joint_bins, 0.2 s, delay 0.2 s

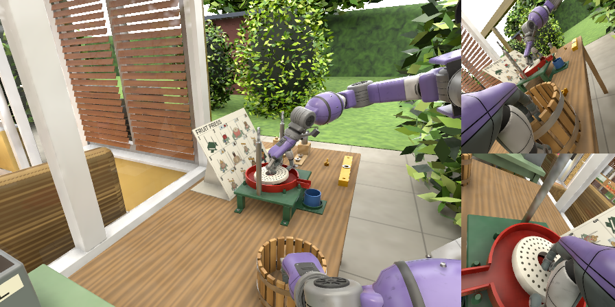R joints 101 52 -86 95 68 -49 18, 573 -185 91, -7 -4 -100, 86 51 -8, 24, tips 17 20 106, 17 73 107, 6 45 63, -10 42 56. L joints 74 64 -56 70 133 -68 -92, 502 325 81, 8 -29 -95, -25 92 -31, 38, tips 15 -20 125, 21 -73 125, 4 -74 125, -13 -74 121. Torso joints 374. Base. Camera 533 717 529, 23 -90 -37, -97 -24 -4

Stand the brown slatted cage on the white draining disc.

128 128 128 128 128 128 128 23 128 128 128 128 128 128 128 128 128 128 128 128 128 128 128 127 128 128 128 102 128 128 128 128 128 128 128 128 128 128 128 128 128 128 128 128
